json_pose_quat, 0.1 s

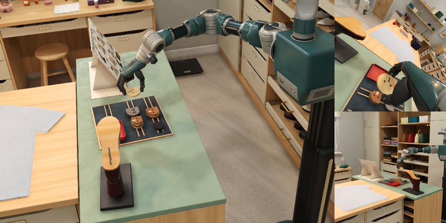R 586 -367 219, 1 1 -100, 99 -15 1, 54, tips 15 11 124, 24 80 126, 6 80 125, -10 43 56, -22 42 51. Base. Camera 879 1144 1129, -23 -80 -56, -95 31 -6
{"arm": {"position": [0.586, -0.367, 0.219], "rotation": [0.000, 0.757, 0.653, 0.008], "gripper": 0.054, "thumb": [0.015, 0.011, 0.124], "index": [0.024, 0.080, 0.126], "middle": [0.006, 0.080, 0.125], "ring": [-0.010, 0.043, 0.056], "little": [-0.022, 0.042, 0.051]}, "base": [0.000, 0.000, 0.000]}

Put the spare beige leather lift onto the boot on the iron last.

{"arm": {"position": [0.608, -0.321, 0.247], "rotation": [-0.001, 0.763, 0.646, 0.007], "gripper": 0.040, "thumb": [0.016, 0.032, 0.121], "index": [0.023, 0.069, 0.124], "middle": [0.006, 0.070, 0.123], "ring": [-0.010, 0.044, 0.055]}}
